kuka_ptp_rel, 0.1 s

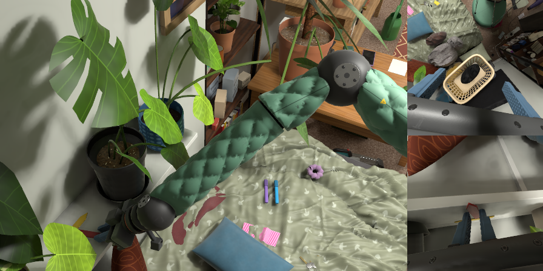R joints -53 132 19 83 -119 29 -94, 967 -670 1205, 67 -33 -67, 44 90 0, 17. L joints 135 21 -100 112 -49 82 -95, 534 -99 1519, 0 0 -100, 0 100 0, 110. Torso joints 868. Camera 884 -38 2160, -20 -67 -71, -96 28 1

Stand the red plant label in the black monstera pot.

R: PTP_REL {A1 0.27, A2 0.85, A3 -0.31, A4 0.33, A5 2.60, A6 1.34, A7 -0.28}
R: GRIP(12.4)
